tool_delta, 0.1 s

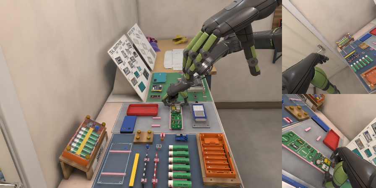R 122 515 947, 0 100 8, -99 -1 13, 27, tips 16 18 106, 16 77 107, 6 44 69, -10 41 61, -22 40 56. L 139 154 412, 0 100 0, 99 0 -12, 96, tips 15 12 123, 21 -106 124, 4 -106 125, -13 -107 122, -28 -104 102. Base. Camera 1368, -3 42 91, 100 7 0

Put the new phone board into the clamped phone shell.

R500500500500500500501t500500500i500500500m500500504r500499503l501499503 L500500500500500500500 B500500500
